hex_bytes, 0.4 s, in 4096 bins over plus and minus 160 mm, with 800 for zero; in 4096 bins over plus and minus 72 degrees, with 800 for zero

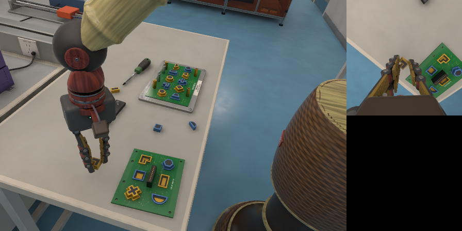R -132 461 364, -1 100 0, 85 1 52, 23. Camera 531, 7 65 76, 99 -11 0

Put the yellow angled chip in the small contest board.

7BEA277BB800803458E42
